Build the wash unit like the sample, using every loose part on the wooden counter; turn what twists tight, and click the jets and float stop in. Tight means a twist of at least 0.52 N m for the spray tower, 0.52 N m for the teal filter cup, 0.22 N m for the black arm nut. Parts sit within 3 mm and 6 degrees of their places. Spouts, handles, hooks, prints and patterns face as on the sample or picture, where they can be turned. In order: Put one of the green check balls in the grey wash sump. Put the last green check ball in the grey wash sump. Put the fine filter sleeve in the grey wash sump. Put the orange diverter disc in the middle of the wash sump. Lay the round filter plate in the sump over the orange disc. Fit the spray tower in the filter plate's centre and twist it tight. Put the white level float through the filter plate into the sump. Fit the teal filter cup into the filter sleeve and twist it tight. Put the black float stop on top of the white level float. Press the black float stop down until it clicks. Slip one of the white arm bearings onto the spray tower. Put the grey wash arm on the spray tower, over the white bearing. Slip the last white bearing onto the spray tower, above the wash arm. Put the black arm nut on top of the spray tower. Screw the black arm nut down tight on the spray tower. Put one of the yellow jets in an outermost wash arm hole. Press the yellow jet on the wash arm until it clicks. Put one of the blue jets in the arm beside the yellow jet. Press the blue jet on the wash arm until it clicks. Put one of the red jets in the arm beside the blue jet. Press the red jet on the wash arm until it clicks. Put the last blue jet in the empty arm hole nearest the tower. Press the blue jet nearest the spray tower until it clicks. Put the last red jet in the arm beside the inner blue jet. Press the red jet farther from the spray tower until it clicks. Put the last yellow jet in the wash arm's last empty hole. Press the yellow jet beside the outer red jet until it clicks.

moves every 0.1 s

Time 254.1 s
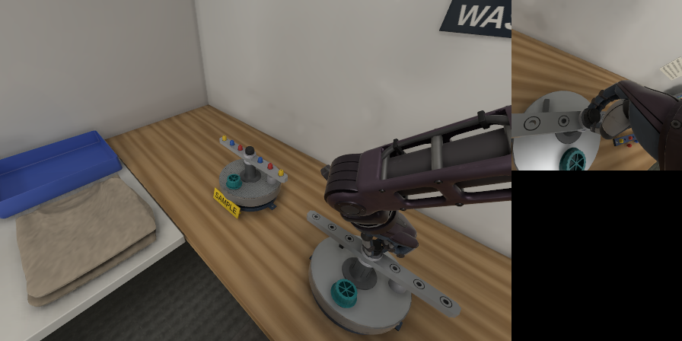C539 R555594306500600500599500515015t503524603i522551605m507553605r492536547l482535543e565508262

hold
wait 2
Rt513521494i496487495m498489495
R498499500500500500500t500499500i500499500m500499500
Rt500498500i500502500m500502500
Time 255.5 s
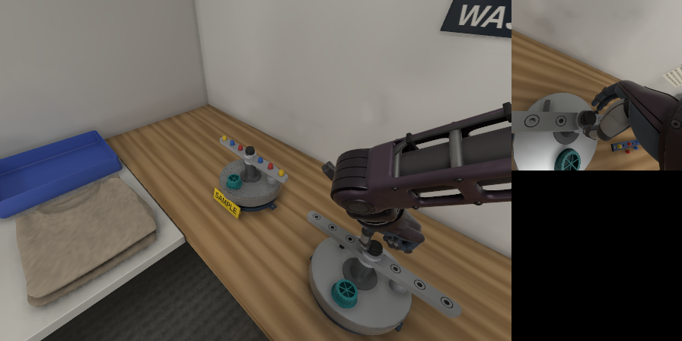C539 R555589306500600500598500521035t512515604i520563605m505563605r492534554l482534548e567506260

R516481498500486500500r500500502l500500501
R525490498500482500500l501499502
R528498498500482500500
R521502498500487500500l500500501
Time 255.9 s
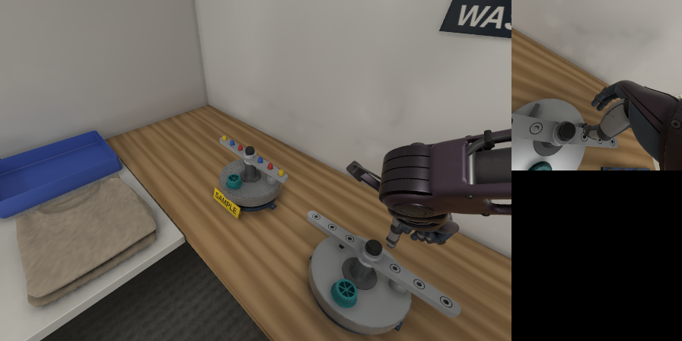C539 R565586306500600500590500543035t512515604i520563605m505563605r492534556l482533550e576505251

R510502499
R501500500
Rl500499500
hold
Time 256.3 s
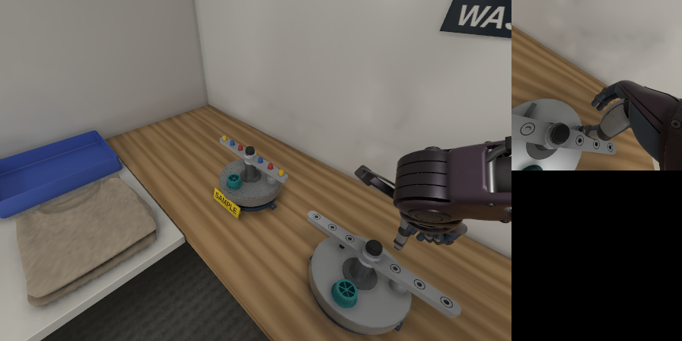C539 R567586305500600500589500546035t512515604i520563605m505563605r492534556l482533550e579505248

hold
B499500499
B491501490
B477503474
B461506457
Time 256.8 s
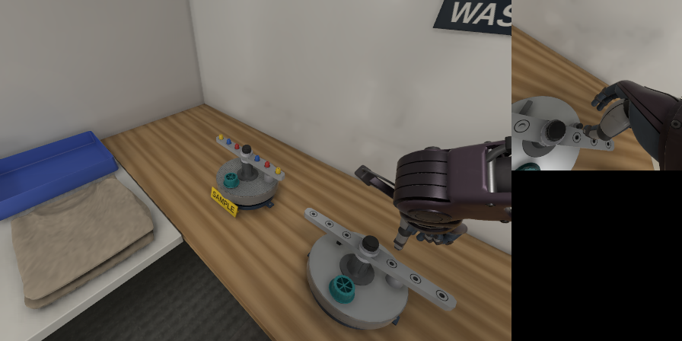C539 R566587305500600500589501545035t512515604i520563605m505563605r492534556l482532550e578505246

B450508444
B445509439
B446509440
B454507449
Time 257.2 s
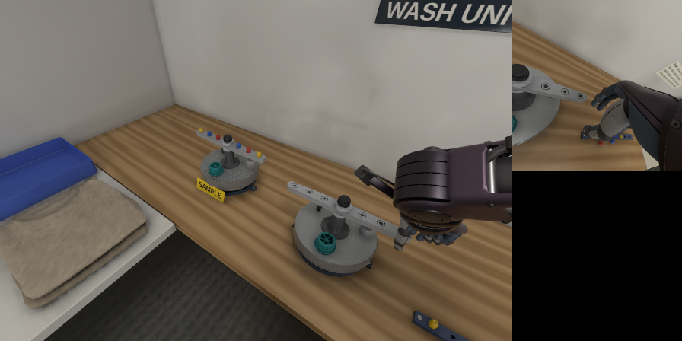C539 R567586306500600501589500546035t512515604i520563605m505563605r492534556l482532550e579505249

B467505463
B484502482
hold
hold
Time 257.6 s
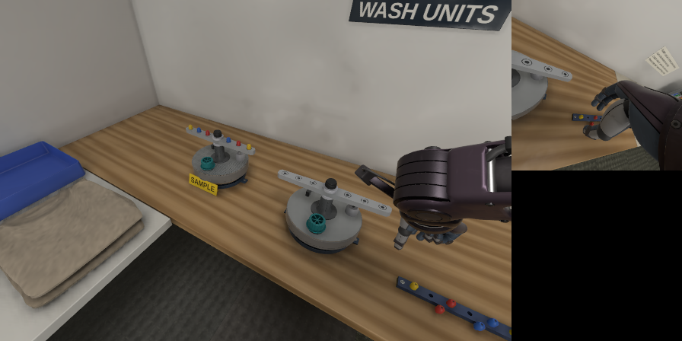C539 R567586306500600501589500546035t512515604i520563605m505563605r492534556l482532550e580506250

hold
hold
hold
hold
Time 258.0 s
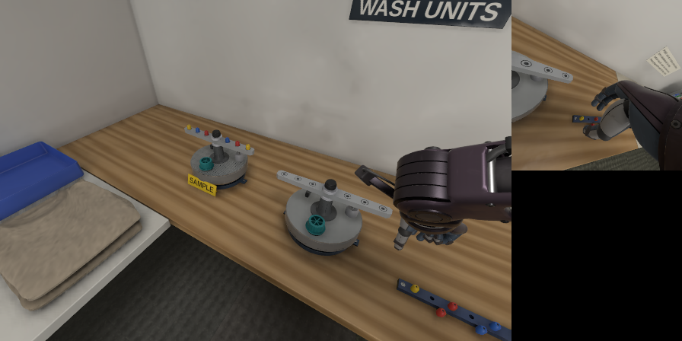C539 R567586305500600500589500546035t512515604i520563605m505563605r492534556l482532550e579505248

hold
R508511500500494500500t501503500i500497500m500497500
R517523499500488500500t501505500i500498500m500498500r500500499
R525533498500483500500t502518496i499492498m500492498r500500498l501501499e538532491
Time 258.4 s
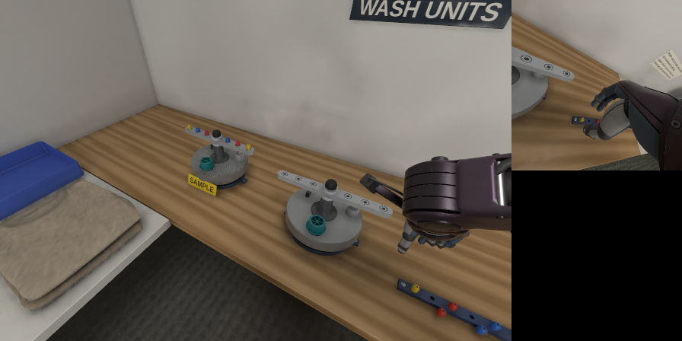C539 R570590305500600500585500552031t513517604i520561605m505561605r492534556l482532550e584508248

R528537498500481500500t500505499i500497500m500498500r500500499l501500500e548546486
R529540498500480500500t501517495i499490498m500491498r500500499l500501499e550556480
R528541498500480500500t499493502i500502501m500501501r500500501l500500501e544558476
R525540499500481500500e537558473
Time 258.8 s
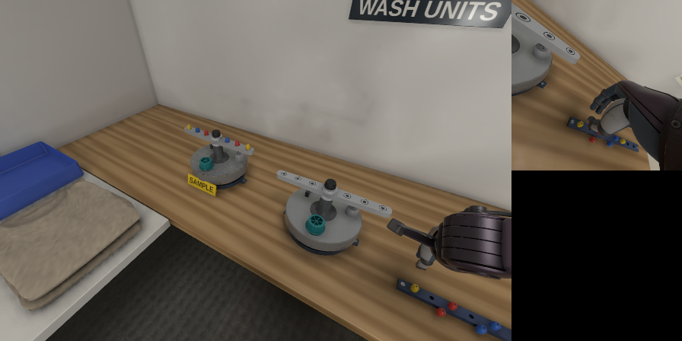C539 R580604305500600500570501571012t513530602i519554604m505555604r492534554l482533549e601528240

R522540499501482499500e528555475
R514536499501487499500m500502501e518546482
R506528499501492500500e510534489
R500516500500497500500e504519496
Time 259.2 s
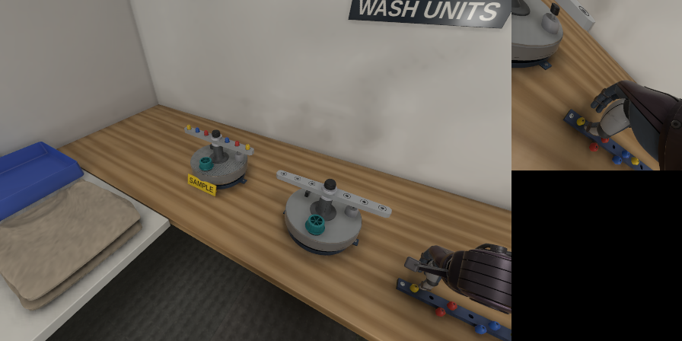C539 R588621304500600500553500585025t512521605i519559605m505559605r492534555l482533550e609547233

hold
hold
hold
R499499499
hold
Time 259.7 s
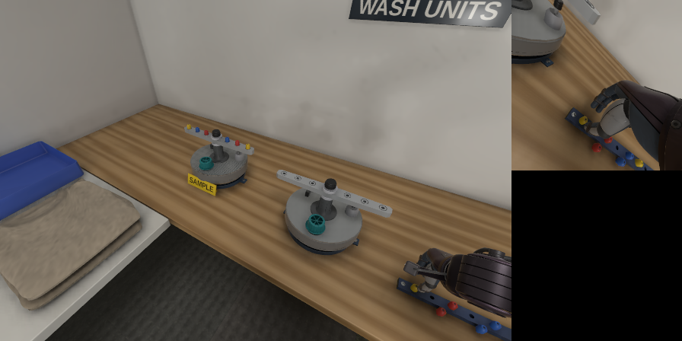C539 R588622304500600500552500585026t512520605i519559605m505559605r492534555l482533550e610548233

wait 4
R499499501
hold
hold
hold
R499507500
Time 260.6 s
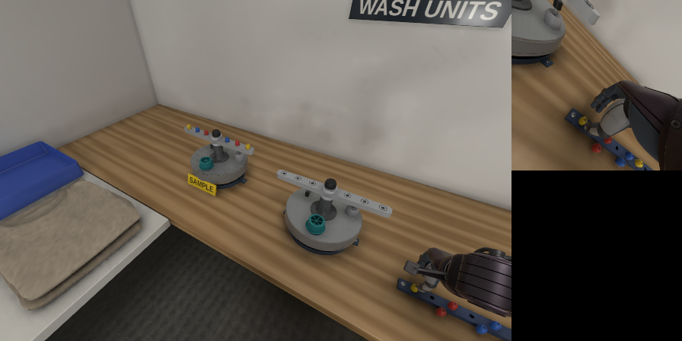C539 R588622305500600500552500585026t512520605i519559605m505559605r492534555l482533550e610548233

R499515500
R499519500
R499516500t500506500i500496500m500495500
R499510499
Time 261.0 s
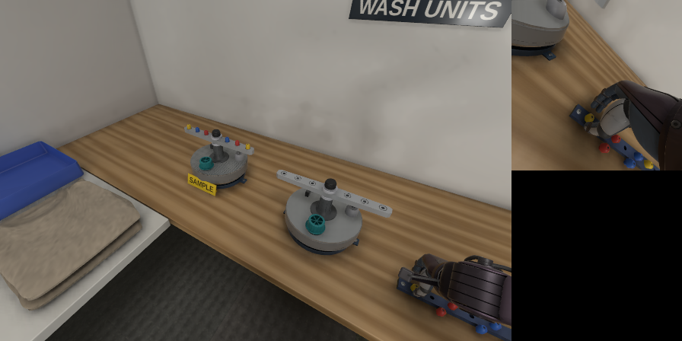C539 R588628305500600500552500585024t512521605i519558605m505558605r492534555l482533550e610553234

R498504499500499500500t500506500i500496500m500495500
Rt500505500i500495500m500494500
R499499500500500500500t500505500m500495500
Rt500505500i500495500m500499500
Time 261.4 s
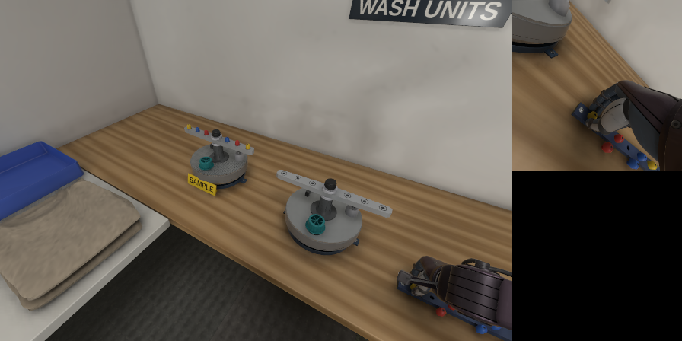C539 R588629305500600500552500586012t512527605i520552605m505553606r492534555l482533550e610553234

Rt500499500i500495500
Rt500499499i500495500m500500499
Rt500502499i500498500m500498499
Rt501510498i500499499m500496499
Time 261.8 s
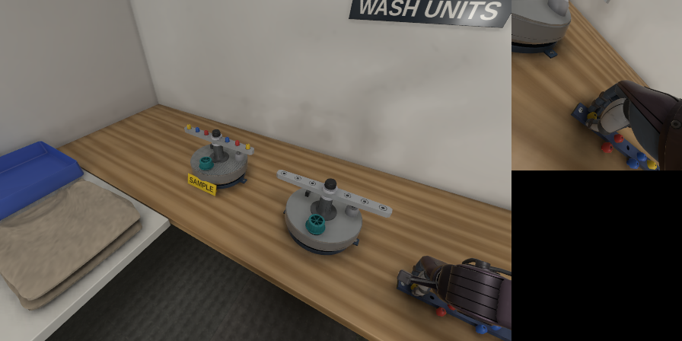C539 R588629304500600500552500585011t512527605i520548606m505552605r492534555l482533550e610553234

Rt501513497i500498499m500495499r500500497l500500498
hold
Rt501511497i499495498m500496498l501500498
Rt502512496i498494498m499494497r500500498l501500498
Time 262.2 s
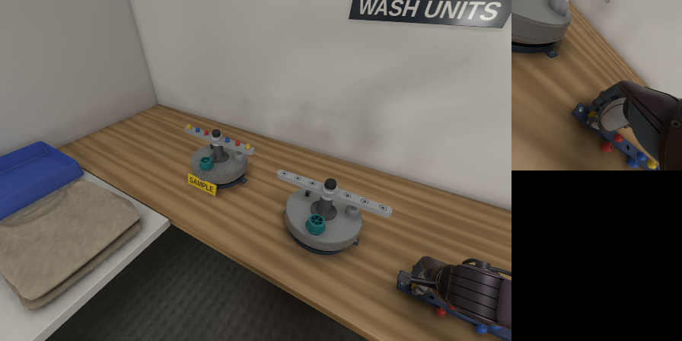C539 R588629304500600500552500585007t512530605i520549605m506550605r492534553l482533548e610553235

R499493501t502513496r500500498
R498479501500498500500r500500498l500500498
R493465503500496500500t502514495r500500498l500500498e500477495
R484456505500492500500t502512496r500500498e496471500
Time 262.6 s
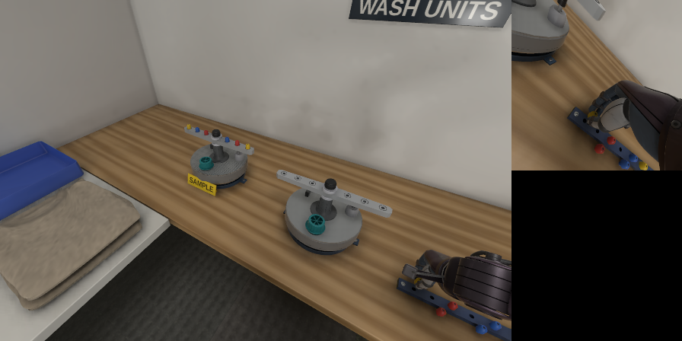C539 R588624305500600500550500586006t513530605i519549605m505550605r492534551l483533546e610549233

R472455510500490500500r500500498l500500498e493471507
R463461514500489500500t501512496r500501498e489474515
R456468518500489500500e485478524
R452474520500490500500e481481530
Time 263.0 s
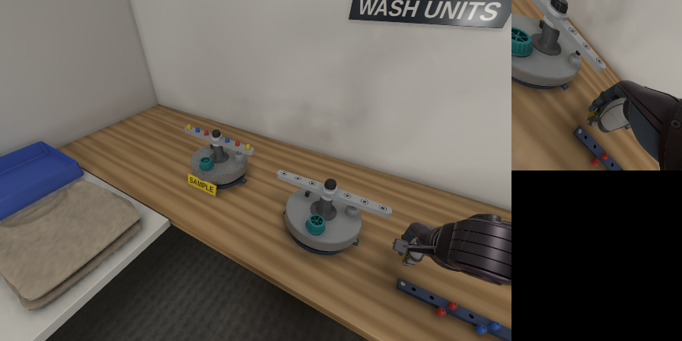C539 R574606310500600500536500593006t513531605i519549605m505550605r492534548l482533544e606538239

R450477522500490500500e478484533
R450479525500490500500r499501499l500501499e475486534
R452480529500490500500e473488534
R455481533501490500500i499493497e471490533
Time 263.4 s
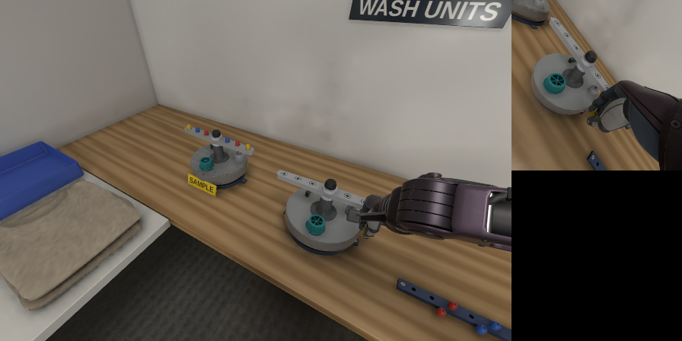C539 R555598320500600500523500597006t513531605i519549605m505550605r492535548l482534543e596532253

R458482536501490500500r500501499l500501500e470493531
R461482539500490500500e468496530
R463482542500491500500t501514495i499492497m500493497l500501500e466498529
R465483544501491500500t501516494e465503529
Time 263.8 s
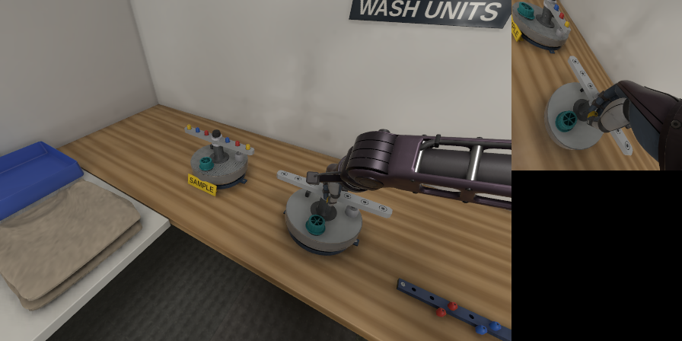C539 R539590336500600499510501600006t512531605i520549605m505550605r492536547l482535543e583530265

R466484545501490501500t501517493i499491497m500492496e464507528
R468486546501490500500e462513527
R468490546501489500500e460525529
R469500544501489500500e459538528
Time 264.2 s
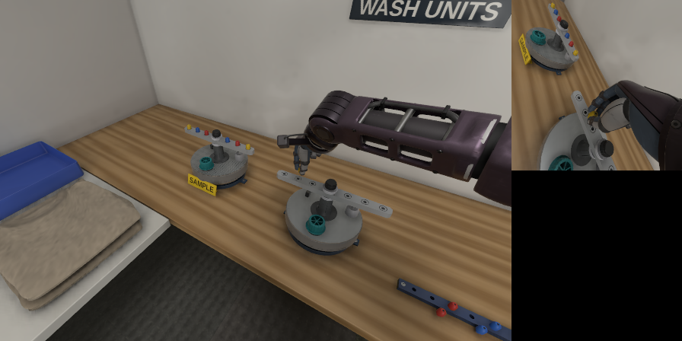C539 R526585355500600500495500600005t512531604i521548605m505550605r492536547l482535543e567535277

R477512533501490500500e467538521
R489522518501494500500e482532512
R498520505501497500500e497521504
R501511500t502514495i498493497m500493497
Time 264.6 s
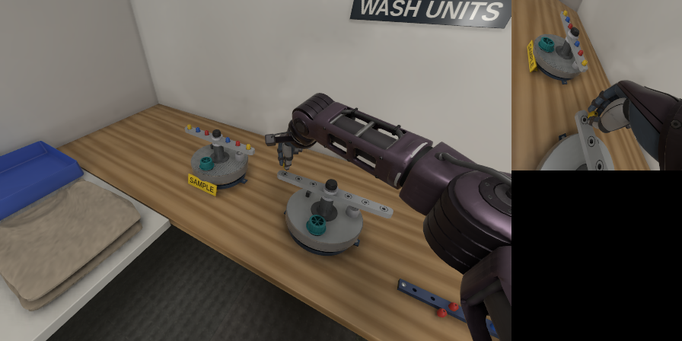C539 R520590364500600499486501599005t512531604i521548605m505550605r492536547l482535543e558548282

Rt502511496i498494497m500494497
hold
Ri498494498
hold
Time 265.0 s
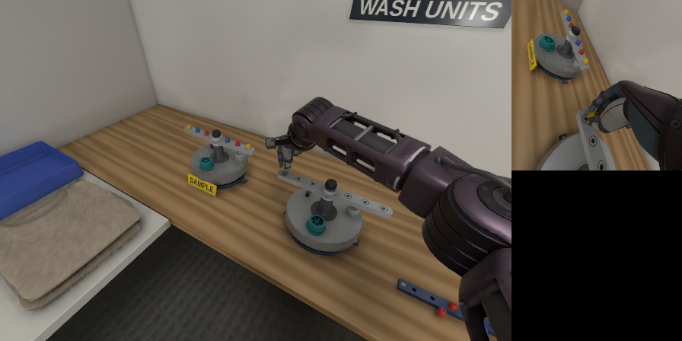C539 R520592364500600500485500599006t512530604i520548605m505550604r492536547l482535543e558549283

hold
hold
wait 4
R500500498
hold
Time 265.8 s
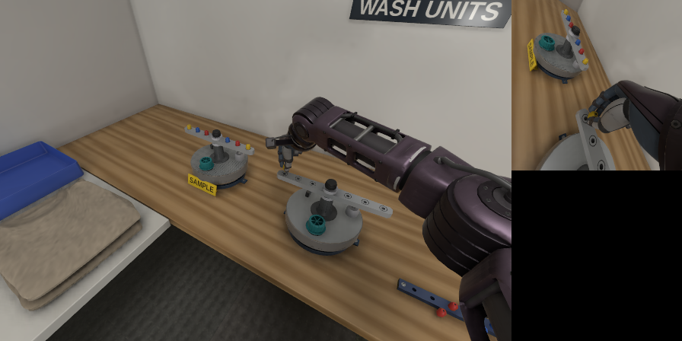C539 R520592364500600500485500599006t512530604i519549605m505550605r492536547l482535543e559549283

hold
R499499499
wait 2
R499500499502500500500
R498501498506500501500
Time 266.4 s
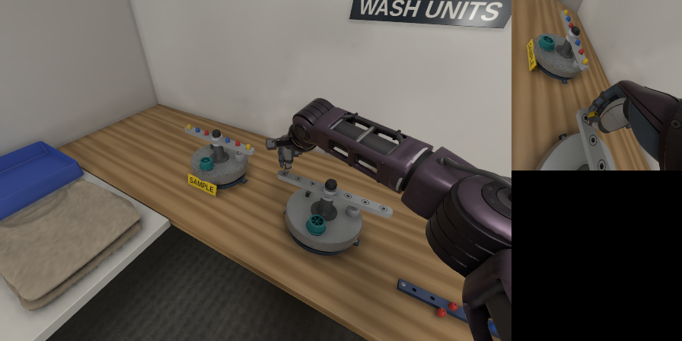C539 R520592364500600502485498599006t512530604i519549605m505550605r492536547l482535543e559549282

R497503497507500502500
R498504498
R499505499
R499506499
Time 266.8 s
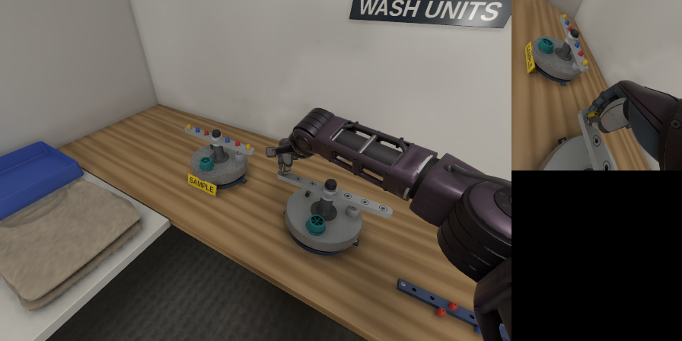C539 R519594363498600507485493599006t512530604i519549605m505550605r492536547l482535543e563550281

R499506499
R499506499
R499505499
R499505499
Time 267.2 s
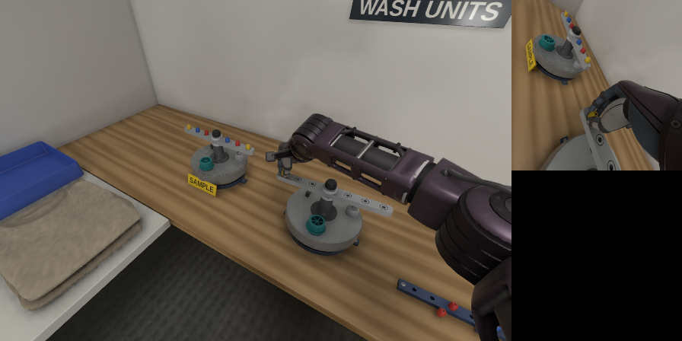C539 R519596363498600507485493599006t512530604i519549605m505550605r492536547l482535543e563551282

R499504499
Re500507501
hold
R500501500t502513496i499492497m500493497
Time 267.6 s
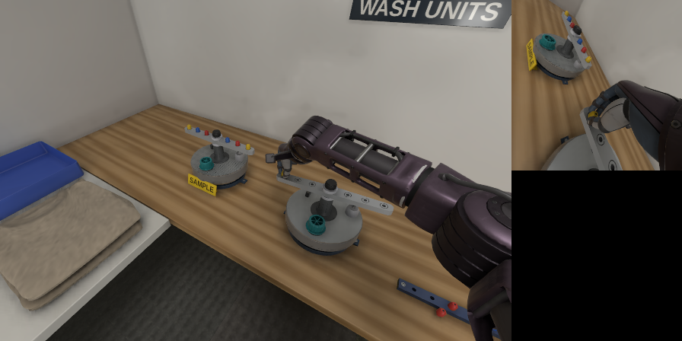C539 R519597363498600507485493599006t512531604i519549605m505550605r492536547l482535543e563553282

Rt502515495
Rt502516494i498491496m500492496
R500501501
R501501502t501511496i499494497m500494497
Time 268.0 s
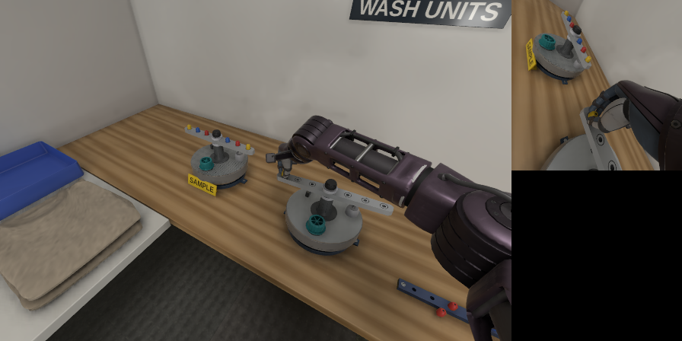C539 R520597364498600507485493599006t512531604i519549605m505550605r492536547l482535543e563553282

R501501502t500503499i500498499m500498499
Rt500499500i501501500m500501500
Rt500497500i500503500m500504500
R499498500t500496500i500504500m500505500
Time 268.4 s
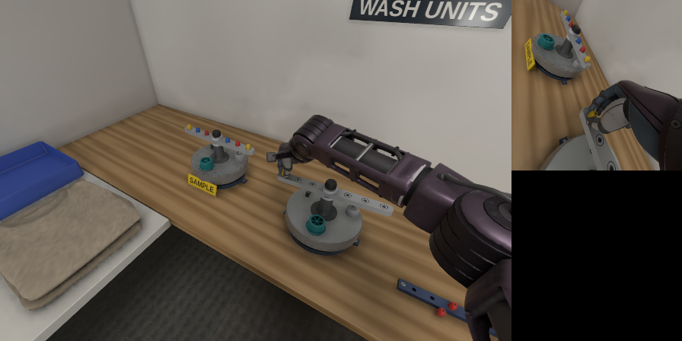C539 R520597364498600507485493599010t513529604i520551605m505552605r492536547l482535543e562554282

R499487500
R499477500499500499500t500499501i500497501m500496501r500498509l501498507
R500481500496500498500i500497501m500496501
R499492501493500498500i500496500m500496500
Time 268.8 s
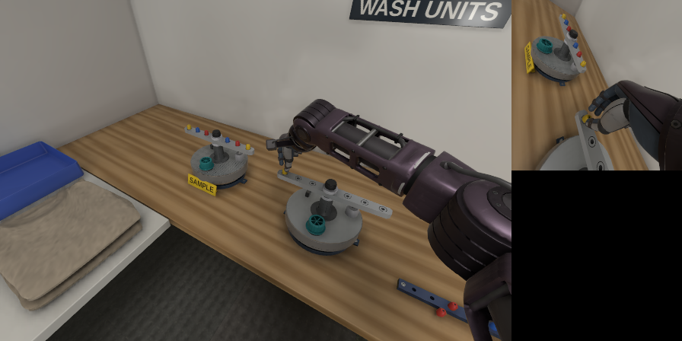C539 R520591364499600503485497599011t513527605i520550606m505551606r492534554l482533549e561550282

Ri500494500m500494500
R499500500i500494500
R500503499t500499499i500495500m500495500
R500506499i500495499m500494499
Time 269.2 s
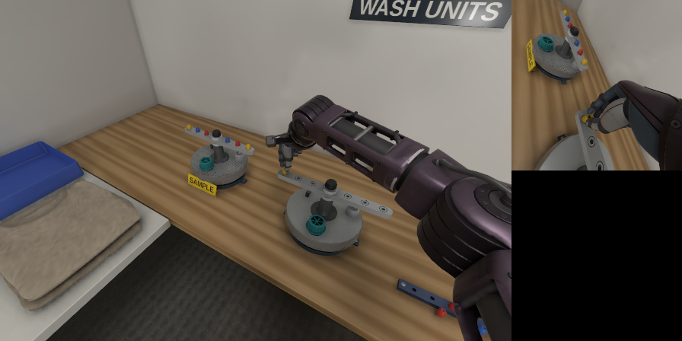C539 R520592364500600500485500599005t513527605i520544606m505546605r492534556l482533550e558550283

R499509499t500510497i499496498m500497498r500500499
R499509499t500505500i500498500m500497500r500499500
R499509499r500499500
R499509499t500502501
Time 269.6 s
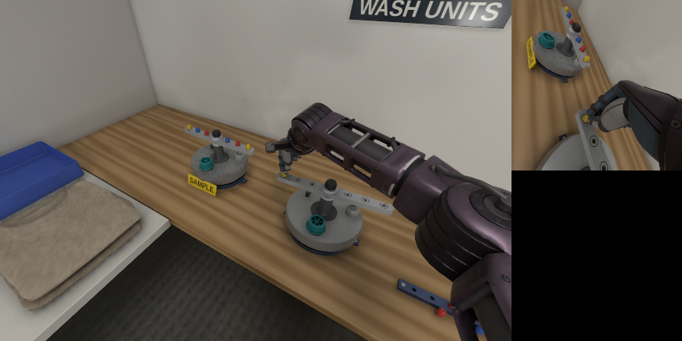C539 R520595365500600501485499599000t513532604i520541605m505542605r492533556l482533550e558552283

R499510499t500504500
R499512500r500501500
R500515500t500505498i499496499m500497499r500501499
R500517500t501507497i498495498r500501498l500500498
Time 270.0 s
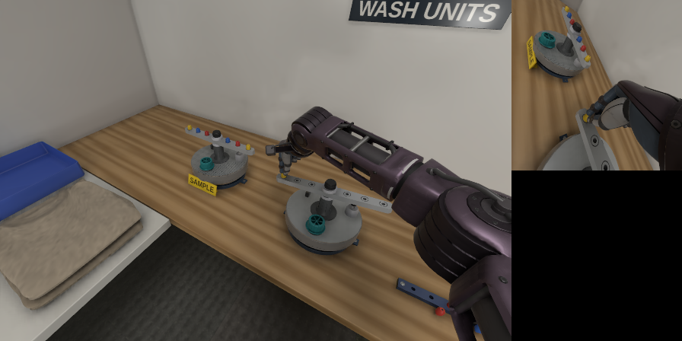C539 R520596365500600502485498599000t513533605i520541605m505542605r492534555l482533550e558553284

R500517500e500504501
R500516501r500500497l500500498
R500516501498500499500l500500498
R500517501
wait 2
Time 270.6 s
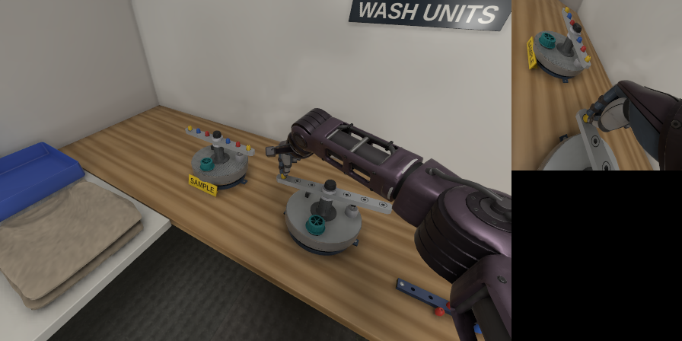C539 R520596365499600502485498599000t513533604i520541605m505540604r492534552l482533547e559553284

R500504501
R501491501t501505499i499497499
R502477500t500501500i500498500
R505465495t500498500i500502500m500502499
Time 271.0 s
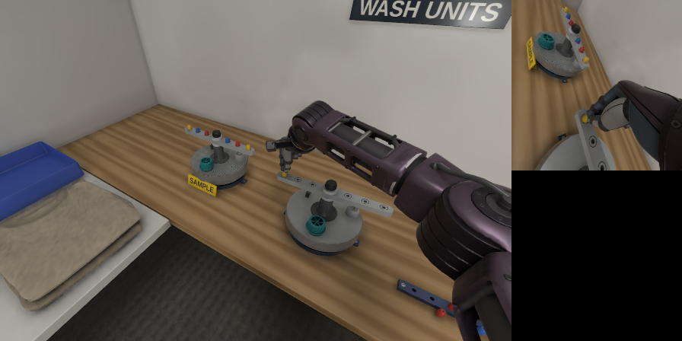C539 R520592364500600500485500599000t513533604i520541605m506540605r492534552l482533547e558550282

R516463483t500486500i501515500m501516500r500500502l500500501
R529471472t500488500i500518501m501517501e540481483
R539486465i501516500m500515501e551486475
R543500462i500509499r500500502l500500501
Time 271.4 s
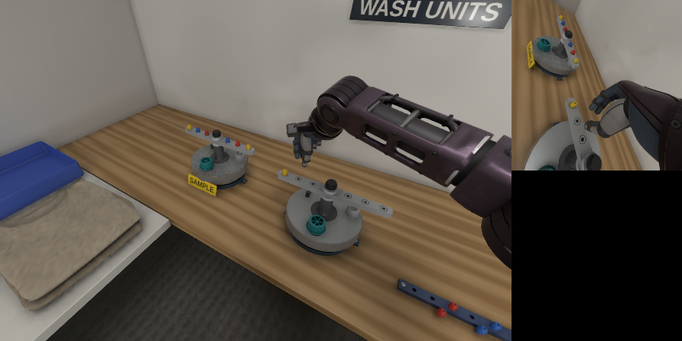C539 R528581357500600501485499599019t513522604i520553606m507554605r492534553l482533548e572543276

R542510461m499503500l500500501
R542514461l500500501
R542515462l500500501
R542515462e540508460
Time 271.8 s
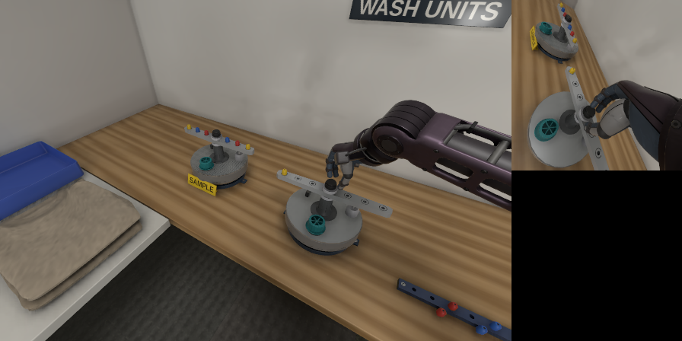C539 R548585340500600501485499599026t513520604i520559605m506559605r492534555l482533549e591545263

R542516461l501500501
R542515461
R541515462
R541514463
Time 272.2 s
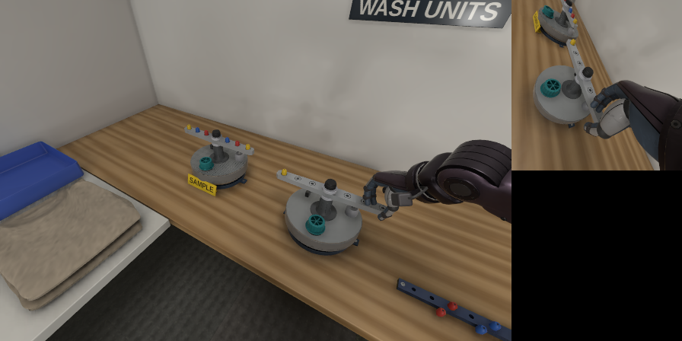C539 R565591325500600501485499599026t513520604i520559605m505559605r492534555l482533550e605550245

R541515463e521507452
R541515463
R541514463
R541514463
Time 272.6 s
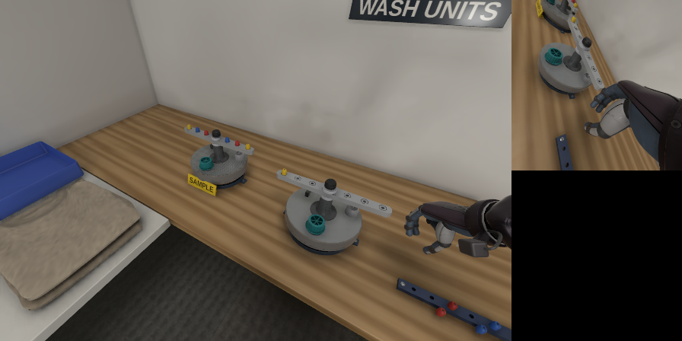C539 R582597310500600501485499599026t513520604i520559605m505559605r492534555l482533550e612553225

R541514463
R541515463
R540519463
R538523465
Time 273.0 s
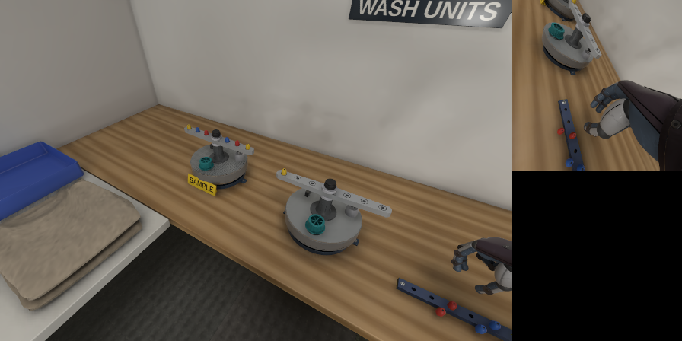C539 R599604295500600501485499599026t513520604i520559605m505559605r492534555l482533550e614557206

R533531471
R525537478
R514537487e499506493
R505530495
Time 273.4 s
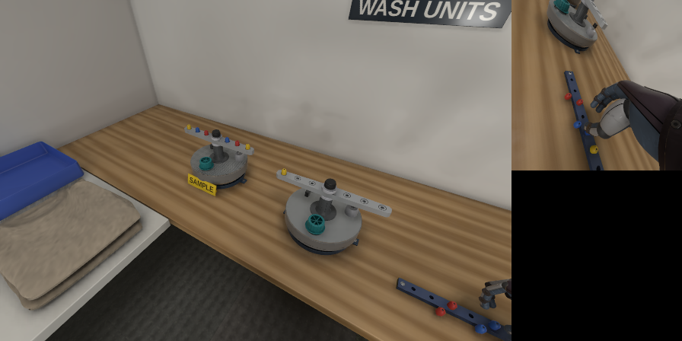C539 R610616286500600500485500599026t513520604i520559605m505559605r492534555l482533550e613561197

R500517500
hold
hold
hold
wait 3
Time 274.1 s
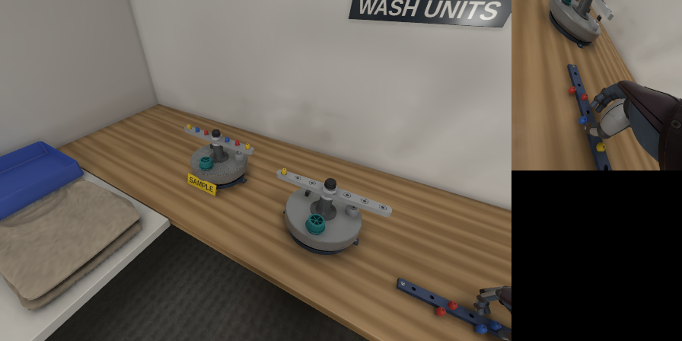C539 R610622285500600500485500599026t513520604i520559605m505559605r492534555l482533550e613561198

hold
hold
R498500501
hold
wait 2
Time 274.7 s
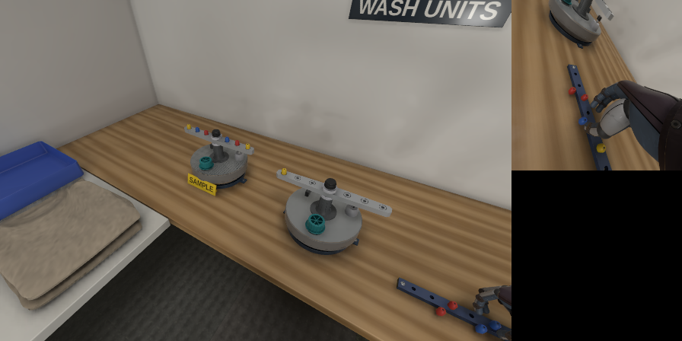C539 R610622285500600500485500599026t513520604i520559605m505559605r492534555l482533550e613561198

R499507500
R499515500
R499519500
R499516500t500505500i500496500m500495500
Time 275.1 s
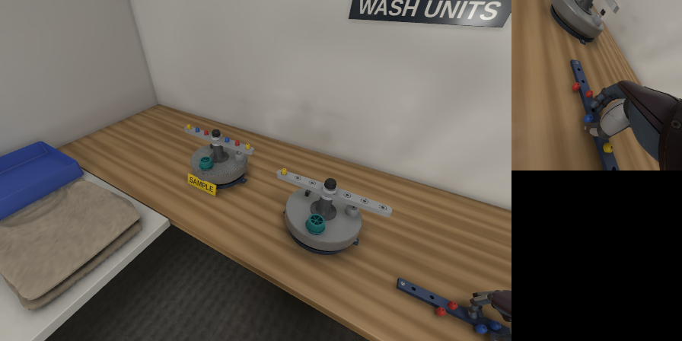C539 R610628285500600500485500599026t513520604i520559605m505559605r492534555l482533550e613563199

R499510500
Rm500495500
Rt500504500i500496500m500495500
Rt500504500m500495500
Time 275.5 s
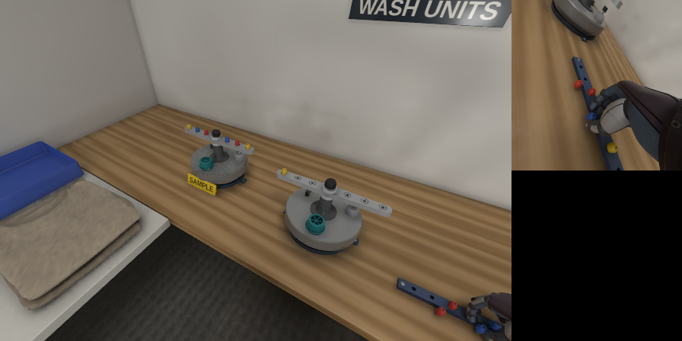C539 R610629285500600500485500599015t513526604i520554605m505552605r492534555l482533550e613564200

Rt500504500i500496500m500495500
Rt500504500i500496500m500495500
Rt500501500i500496500m500499500
Rt500499500i500496501
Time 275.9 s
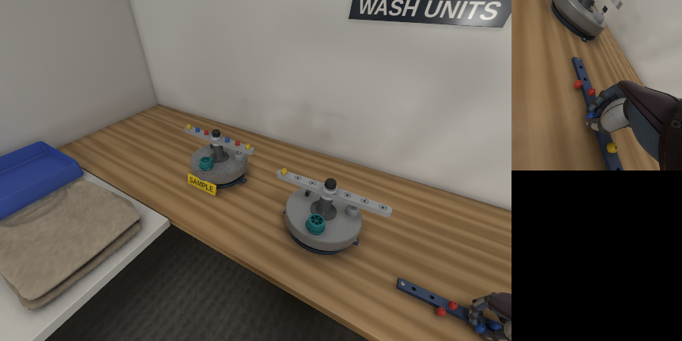C539 R610629285500600500485500599009t513527605i521550605m506549606r492534555l482533550e613564200

Ri499496501m500501500
Ri499495500
Rt500505499i499497499m500498500
Rt501512497i499496498m500495498r500500499l500500499
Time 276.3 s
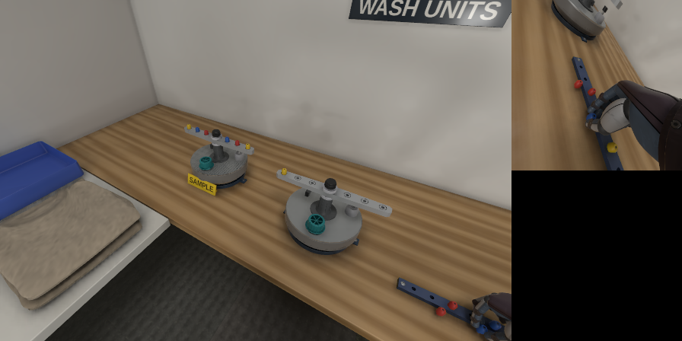C539 R610629285500600500485500599009t513526605i520547606m506549605r492534555l482533550e613564200

Rt501516495i499495497m499493497r500500497l500500498
R499493500
R498481500i499493497l501500498
R491468504r500500498l501500498
